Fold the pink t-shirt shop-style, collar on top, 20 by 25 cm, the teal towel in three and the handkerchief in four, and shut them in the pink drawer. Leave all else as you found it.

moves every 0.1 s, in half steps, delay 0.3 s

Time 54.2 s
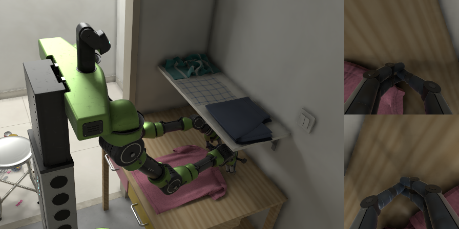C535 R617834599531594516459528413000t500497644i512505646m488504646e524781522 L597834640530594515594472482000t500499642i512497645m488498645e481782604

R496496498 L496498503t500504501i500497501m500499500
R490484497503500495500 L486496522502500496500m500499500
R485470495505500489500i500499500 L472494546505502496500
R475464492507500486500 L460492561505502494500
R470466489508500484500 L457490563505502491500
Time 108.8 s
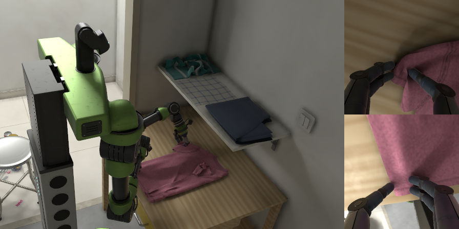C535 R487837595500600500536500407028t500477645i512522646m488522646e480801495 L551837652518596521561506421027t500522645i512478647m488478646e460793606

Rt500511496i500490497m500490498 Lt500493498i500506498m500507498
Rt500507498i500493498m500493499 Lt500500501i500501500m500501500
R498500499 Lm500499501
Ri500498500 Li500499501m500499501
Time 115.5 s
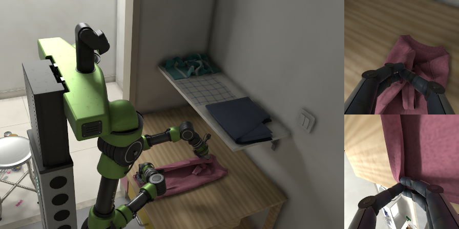C535 R496834577471576557525564428000t500497641i512506644m488506644e462797465 L575822607524585547575514435000t500504642i512497644m488493645e465794587

L505522487504498506500
L505522491504498506500
L502520492504498506500
L501514494
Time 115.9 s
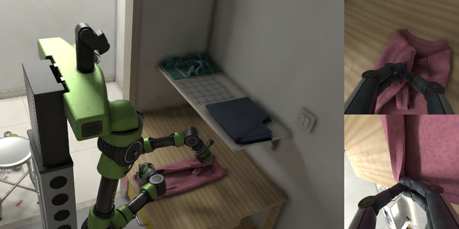C535 R496834577471576558525564428000t500497641i512506644m488506644e462797465 L577826603519585549575520437000t500504642i512497644m488493645e469792585

hold
hold
hold
hold
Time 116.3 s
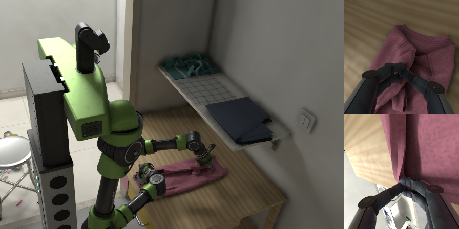C535 R496834577471576558525564428000t500497641i512506644m488506644e462797465 L578830602515584552575525439000t500504642i512497644m488493645e471791584

hold
L499498502
R497500501 L498498504
hold
L497498501
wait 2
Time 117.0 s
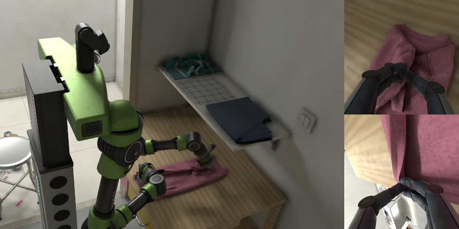C535 R496834577471576558525564428000t500497641i512506644m488506644e462797465 L578830602515584552575525438000t500504642i512497644m488493645e471791584

R498500499
hold
R497502501 L496502503
R495502504502500501500 L495508506
R495502506 L493512510
R495504506502500501500 L493512510
R495504504502500501500 L493510510
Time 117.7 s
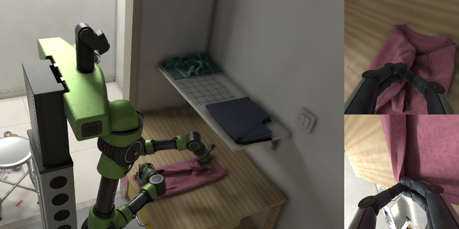C535 R496834577471576558525564428000t500497641i512506644m488506644e462797465 L577831603515584552575524438000t500504642i512497644m488493645e471791584

R495504504 L494508508
R496502503502500501500 L494508508
R496500503502500501500 L495506506
R496500503502500501500 L496504507
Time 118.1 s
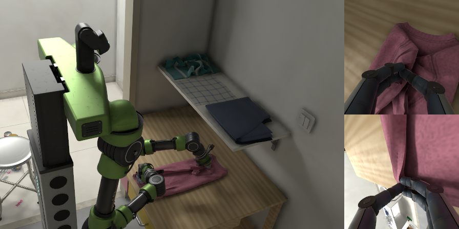C535 R495835578470575559525565429000t500497641i512506644m488506644e463798465 L577833604515584552575524438000t500504642i512497644m488493645e469792585

R497500501502500501500t500513493i500487494m500488495 L497502505t500496499
Rt500508496i500491497m500492497 Lt500498500i500501500m500504499
Rt500506498i500494498m500494498 Lt500503501i500496501m500499500
Rt500503499i500496498m500496498 L498498499t500509503i500491502m500495501
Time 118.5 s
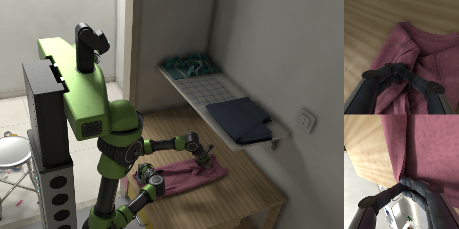C535 R495835579470574559524566429000t500497641i512506644m488506644e463798465 L576834605515584552575524438000t500504642i512497644m488493645e469792585

Rt500497501i500501500m500501500 Lt500509503i500491502m500495501
Rt500491503i500506501m500505501 Lt500509502m500495501
Rt500490504i500506502m500506502 Lt500507502
Rt500492503
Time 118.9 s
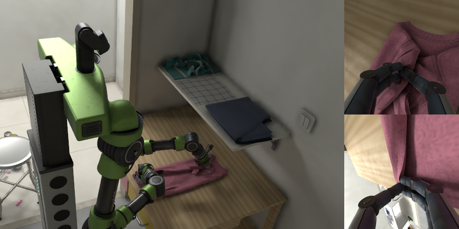C535 R495835579469574560524567429000t500496642i512507645m488507645e463798465 L576834606515584552575524438001t500509644i512492646m488490646e469792585

Rt500495501i500504501m500505501 Lt500506501i500497500m500497500
R501498498t500497500i500503500 L500498500
Lt500505500i500497500m500497500
R501498498t500497500i500504500m500503500 L499496497t500505500i500497500m500497500
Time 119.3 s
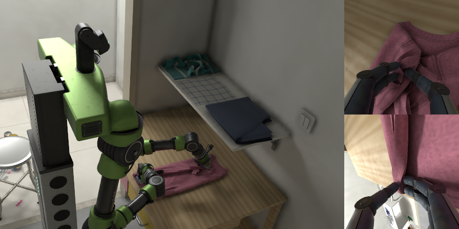C535 R495835579469574560524567429009t500486646i512512647m488512647e463798465 L576834605515584552575524438012t500516646i512487646m488487646e469792585

R499498497i500503500 L499496497i500496500m500497500
R500498496t500496500i500505500m500505500 L499494497t500505499i500496500m500496500
R500498496t500498500i500502500m500502500 L498494499t500502499
R501496494495502497500t500497500i500504500m500503500 L497492501497500496500t500499499i500498500
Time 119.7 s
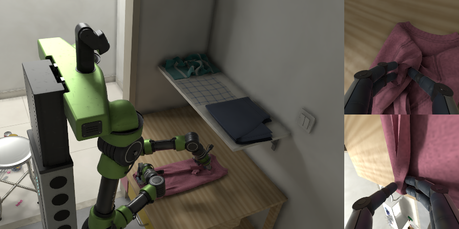C535 R495835579469574560524567429016t500483646i512516647m488516647e463798466 L576834605515584552575524438021t500522646i512484646m488484646e469792585

R501492494487502495500 L495490502495500493500t500501500i500500501
R504486493481504493500i500503500 L493486501492500489500t500497499i500503499m500502499
R505482491479504492500t500499500i500502500m500502500 L493482501491500487500t500499500i500499500m500499500
R507478486479504492500t500499500 L490480502489500486500
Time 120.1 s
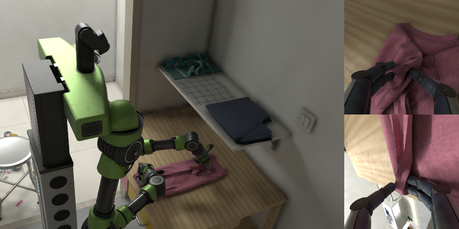C535 R496835577470576558524565428022t500479646i512519646m488519647e462797465 L576833605516585551575523438026t500524645i512480647m488480646e469792585

R509474482479504492500t500499500i500501500 L487476503489500486500t500500501i500497500m500497501
R512470481479504492500 L486472502491500487500i500498500
R513468480479504492500 L483470503491500487500
R514468478479504492500 L483466503491500487500
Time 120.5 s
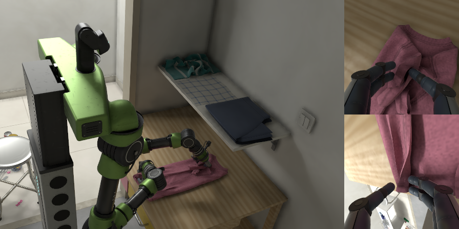C535 R497832575475584549525554420026t500478646i512521647m488521647e463798465 L575830605523586546577513437026t500523645i512480646m488480646e464794586

R514466478479502492500 L483466503491500487500
R508474484485502495500 L488474501494500490500
L493488501
hold
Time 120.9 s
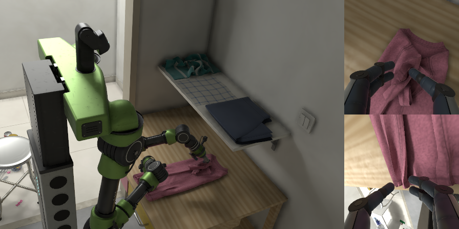C535 R500826571481590538526542413027t500478646i512522647m488521647e464798466 L573824606530586541577503437027t500523646i512479646m488478647e459796586

hold
R511496488497504496500t500499500m500501500 L493498510496496498500t500501500i500499500
R524494474496508494500 L488498519495494497500
R536492465496514491500 L484498528494492495500
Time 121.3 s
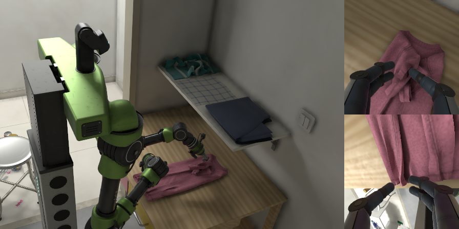C535 R501824570483593534526537411027t500478646i512522647m488521647e465798467 L572822606533586539577499437027t500523646i512479646m488478647e457797587

R541492463496516491500t500499500i500501500m500501500 L485498530492492494500i500499500m500499500
R544492462494516490500 L485498530490492493500
R549492462492516489500 L485498533490492493500
R552494464493516487500 L485500533490490493500
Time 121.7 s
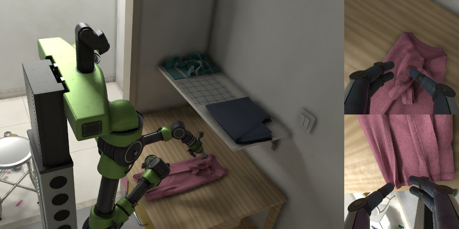C535 R506823565488594533522535409028t500477646i512522647m488522647e463798466 L570822609533587537580495440028t500523646i512478647m488478647e455797587

R557494468493518487500t500499500i500501500m500501500 L485500533490490493500t500501500i500499500m500499500
R559494472493520487500 L485498533490490493500
R562494475491520487500 L488498532488488492500
R562496480492520485500 L491498531488488492500
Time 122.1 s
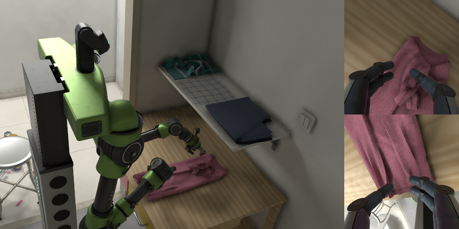C535 R515822558497595530514530406030t500476646i512523647m488523647e460797467 L567822615535587534582488445029t500524646i512477647m488477647e452798589

R563496487492522485500i500501500 L493500528488488492500t500501500m500499500
R564498494494522486500 L494500524488488492500
R565498504495522488500 L496500521488488492500
R571502511498522490500 L501500521489488495500
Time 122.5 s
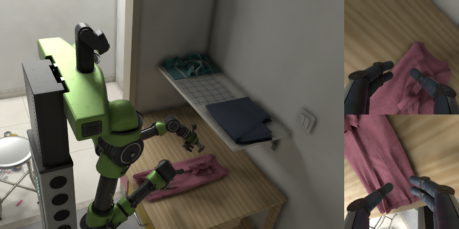C535 R527821554509596525505525403031t500475646i512523647m488524647e460798470 L566822621537588530585480452031t500524646i512476647m488477647e450799590

R578502519502524492500 L505502521490486497500
R587506527506524492500 L510504521490486497500
R595508530506524492500 L512508520490486497500
R602510534506524492500 L516510522488486496500
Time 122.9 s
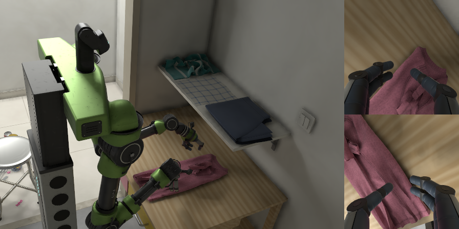C535 R540821555518596521492522403032t500475646i512524647m488524647e465799474 L566822625539588526588473460032t500525646i512476647m488476647e449799591

R604512538505524494500 L518510523488486496500
R604512542505524494500 L519512523490486497500
R603512544506524492500 L520510522491486495500
R599512544506524492500 L524510519491486495500
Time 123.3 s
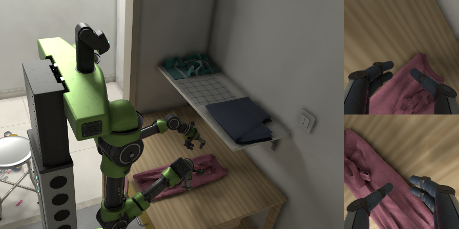C535 R558823561525594521479526406032t500475646i512524647m488524647e473801481 L568824629538589523590469470032t500525646i512476647m488476647e451798592

R592512540506524492500 L523510516490486497500
R581510539505522494500 L522508514490486497500
R573508537506520496500 L520506513490486497500
R565506540504518500500 L521506508491488500500
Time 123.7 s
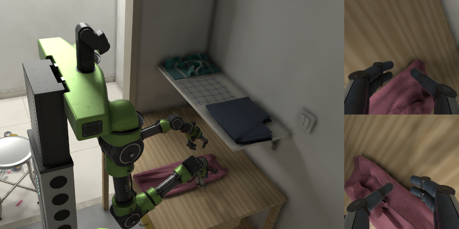C535 R577826569532593520466530411032t500475646i512524647m488524647e485801491 L573826633538590521592466481032t500525646i512476647m488476647e455797594

R559506539504514502500 L522504505494490504500
R552506542503512504500 L525504499494490504500
R546506542502512505500 L526504498494490504500
R541504543502512505500 L525502495495492502500
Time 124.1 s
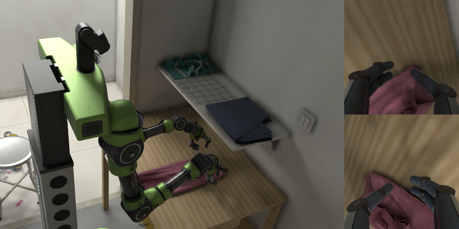C535 R591827576535592518455533417032t500475646i512524647m488524647e495799498 L577828635537591519593465490032t500525646i512476647m488476647e459795596

R537502541502510505500 L523502494495492502500
R532502539502510505500 L522502493495492504500
R528502537502510505500 L522502493495492504500
R523502534502508505500 L520500492495494504500
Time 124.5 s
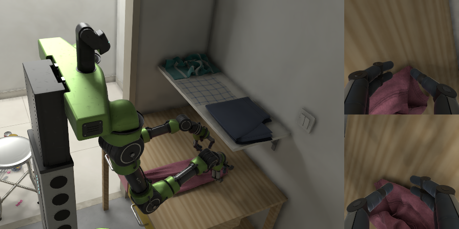C535 R600829584533593516448532421032t500475646i512524647m488524647e504795506 L582829635534593517594466497032t500525646i512476647m488476647e465793597

R519500532499504506500 L517502493495496504500
R516500531497502505500 L517500493496498507500
R512500529497500505500 L515500492496500507500
R510500525497500505500 L513500491497500505500
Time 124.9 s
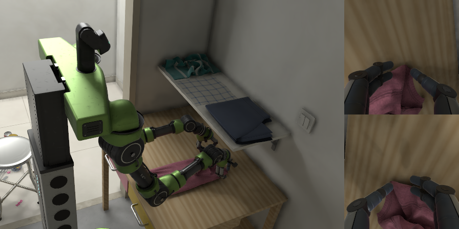C535 R605830591530594515442531424032t500475646i512524647m488524647e511791513 L586830634530594516595469502032t500525646i512476647m488476647e469791597

R508498524497500505500 L512500490497500505500
R504500522497500505500 L512500490497500505500
R503500521497500505500 L511498492497500505500
L505500494
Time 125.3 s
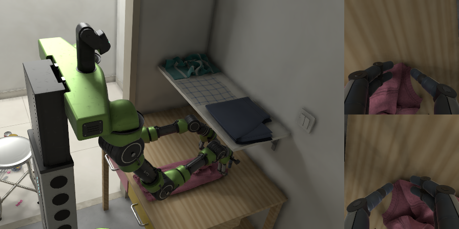C535 R608830596526596513441527424032t500475646i512524647m488524647e516787518 L589831632526596514596473503032t500525646i512476647m488476647e474788598

hold
hold
R498496499
hold
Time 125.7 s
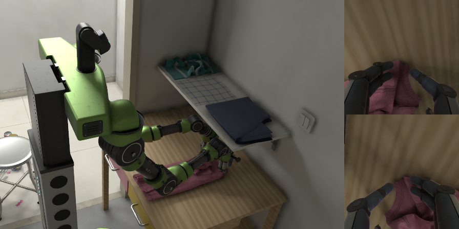C535 R608831599524596512440524424032t500475646i512524647m488524647e520784522 L590831631523596512597476504032t500525646i512476647m488476647e477786599

hold
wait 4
R500500500498500504500 L501500498498500504500
R501504503496500507500 L504504500497500505500
R504508506495500509500 L507508499495500509500
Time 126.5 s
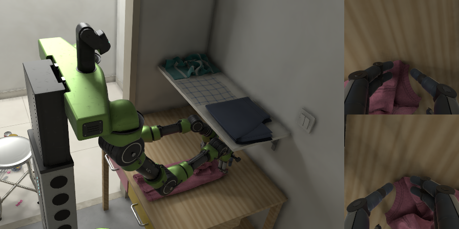C535 R608830600524596512440524424032t500475646i512524647m488524647e520784522 L590831631523596512597476504032t500525646i512476647m488476647e477786598

R503512508495500511500 L507510499495500511500
R503510508496500512500 L507510499495500511500
R499510506496500512500 L504512500495500511500
R499512502494500512500 L502512501494500512500
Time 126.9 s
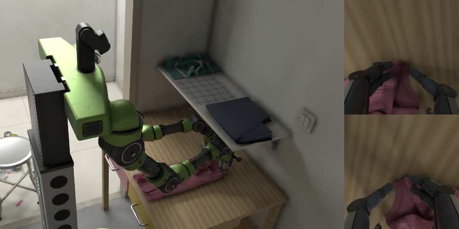C535 R609832600520598510439520423032t500475646i512524647m488524647e522782523 L591832631520598510598480504032t500525646i512476647m488476647e479785599

R500514500492500516500 L500512500492500516500
R502512501492500516500 L500512500491500518500
R500512500492500516500 L500512500491500518500
R498510499492500516500 L500512500493500514500
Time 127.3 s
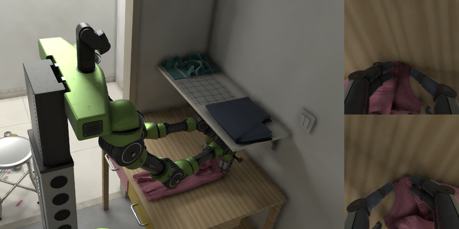C535 R609834601512599506438512422032t500475646i512524647m488524647e526778527 L592835631512599506599488505032t500525646i512476647m488476647e484781601

R498508499493500514500 L498508499494500512500
Rm500501500 L498506499
L498504499498500504500
hold
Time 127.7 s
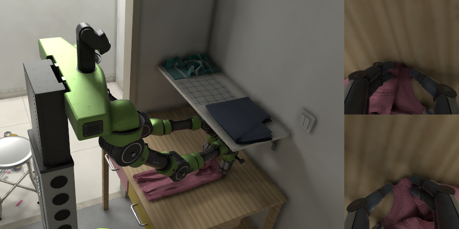C535 R609837602501600501437501422032t500475646i512524647m488523647e531771531 L592837631501600501600499505032t500525646i512476647m488476646e491775603

hold
Rm500502501
Rt500501500m500501501 Lt500499500
Rt500505499i500497499m500498500 Lt500495499i500503499m500502500
